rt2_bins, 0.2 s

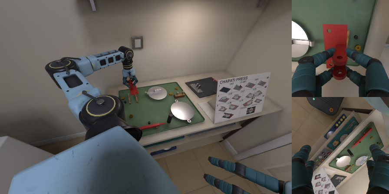R 261 -24 1157, 1 39 -92, -48 81 34, 112, tips 19 -66 131, 19 66 131, -19 66 131, -19 -66 131. L 275 614 992, 2 0 -100, -98 21 -2, 15, tips 18 15 129, 19 -16 130, -19 -5 126, -19 5 126. Base. Head 60 46. Camera 89 73 1435, 35 60 -72, 87 -50 0

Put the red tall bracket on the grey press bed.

0 127 128 128 128 128 128 0 128 128 128 128 128 128 128 128 128 128 128 128 128 128 128 128 128 128 255 128 128 128 128 128 128 128 128 128 128 128 128 139 125 128 128 128
